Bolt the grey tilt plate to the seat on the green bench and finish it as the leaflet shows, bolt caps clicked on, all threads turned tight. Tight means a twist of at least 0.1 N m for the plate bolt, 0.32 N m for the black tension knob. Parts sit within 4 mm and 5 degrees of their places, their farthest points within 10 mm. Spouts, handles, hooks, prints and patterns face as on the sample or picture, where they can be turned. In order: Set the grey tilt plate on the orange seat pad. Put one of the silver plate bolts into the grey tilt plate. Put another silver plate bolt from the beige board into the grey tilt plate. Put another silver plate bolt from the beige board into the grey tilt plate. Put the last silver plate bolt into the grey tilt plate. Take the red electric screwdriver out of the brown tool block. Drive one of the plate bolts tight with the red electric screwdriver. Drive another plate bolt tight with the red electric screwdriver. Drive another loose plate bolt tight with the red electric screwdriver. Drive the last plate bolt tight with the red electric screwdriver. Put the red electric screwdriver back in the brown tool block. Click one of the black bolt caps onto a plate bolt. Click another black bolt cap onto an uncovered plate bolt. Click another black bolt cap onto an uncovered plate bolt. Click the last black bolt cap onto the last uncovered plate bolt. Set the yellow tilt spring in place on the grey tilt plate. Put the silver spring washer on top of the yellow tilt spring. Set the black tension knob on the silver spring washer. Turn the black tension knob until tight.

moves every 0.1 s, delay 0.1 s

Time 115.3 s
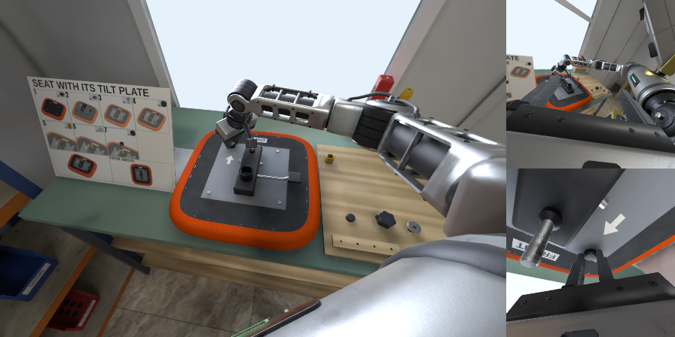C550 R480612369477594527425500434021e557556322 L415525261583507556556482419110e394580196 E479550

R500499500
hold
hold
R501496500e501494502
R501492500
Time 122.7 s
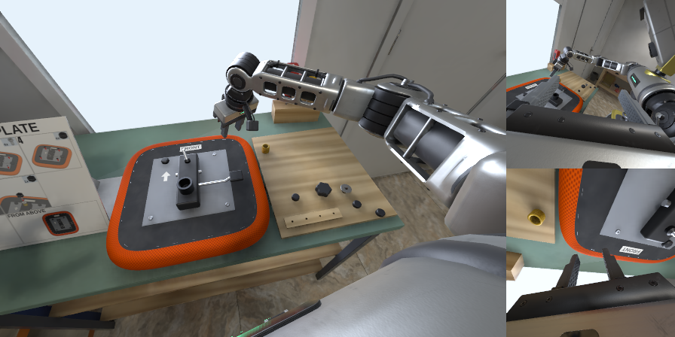C550 R480599369477594526425500434042e556549325 L415525261583507555556482419110e395580194 E479550

R499500500 B500500479
L499500499
R498500499
hold
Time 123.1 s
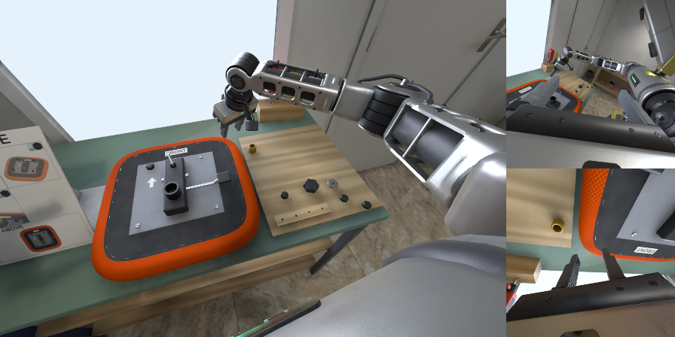C550 R480599369477594526425500434042e558549324 L415525261583507555556483419110e394580196 E479550

hold
hold
R505493495500502500500
R511488489500504500500
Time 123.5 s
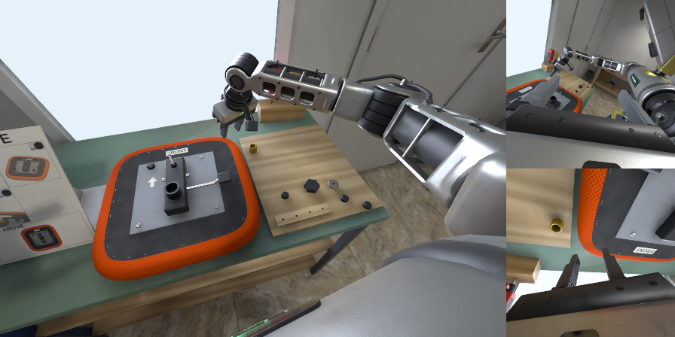C550 R480598368478594526424500435042e558549324 L415525261583507556556483419110e394580196 E479550

R521489481500505500500
R529494472499506500500
R534500468499506500500
R534504467500506499500
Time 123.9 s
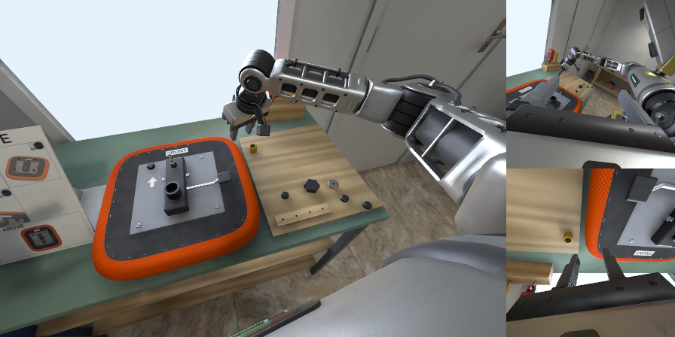C550 R490594359479594527419499441042e568549323 L415525261583507555556482419110e394580196 E479550

R533508468500507499500
R533511468499507500500
R533515469499507500500e533498482
R531517470500507500500
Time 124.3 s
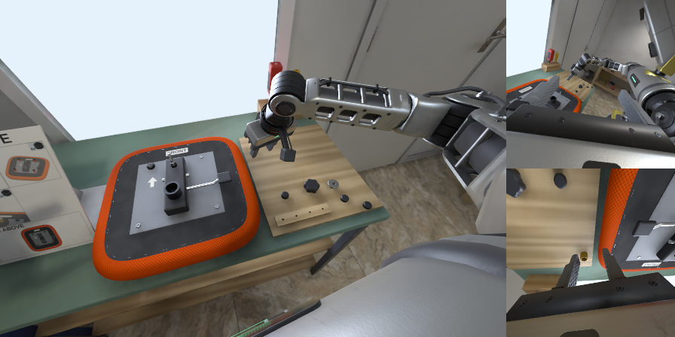C550 R505598345483594529414500449042e584550316 L415525261583507555556482419110e395580196 E479550

R529521471500506500500
R528526473500506500500
R523529478500507500500
R517530483499507500500
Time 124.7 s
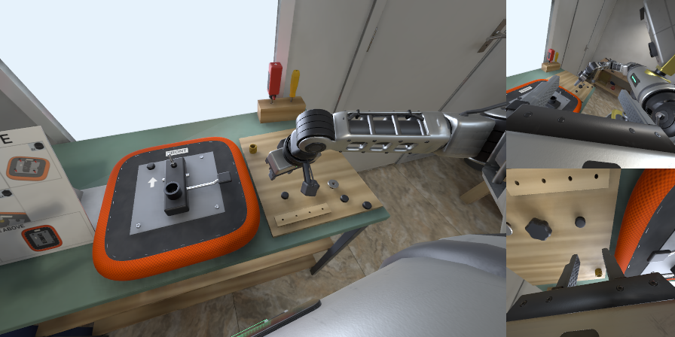C550 R518608333485594531409500458042e596550308 L415526261583507555556483419110e395580196 E479550

R510526490500505499500
R505521496500504499500
R501513499
R500506500
